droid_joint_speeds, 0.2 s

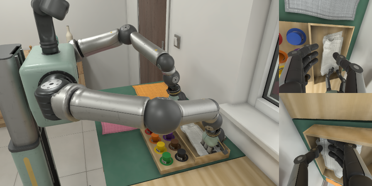R joints 97 42 -117 81 -40 6 -50, 703 -237 35, 38 28 -88, -92 0 -39, 13, tips 0 -17 145, 23 14 147, 0 14 146, -23 15 146. L joints 108 -3 -114 77 -67 6 -9, 611 -59 107, 28 0 -96, 96 -1 28, 40, tips 0 30 145, 23 -27 147, 0 -28 147, -23 -28 147. Torso joints 677. Base. Camera 175 -890 721, 23 86 -46, 96 -27 -2

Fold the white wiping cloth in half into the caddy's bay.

[0.01, 0.00, 0.00, 0.01, -0.01, 0.00, 0.00, 0.89, 0.000, 0.000, 0.000, 0.000, 0.000, 0.000, 0.000, 0.000, 0.000, 0.000, 0.000, 0.000, 0.00, 0.00, 0.00, 0.00, 0.00, 0.00, 0.00, 0.68, 0.000, 0.000, 0.000, 0.000, 0.000, 0.000, 0.000, 0.000, 0.000, 0.000, 0.000, 0.000, 0.000, 0.000, 0.000, 0.00]
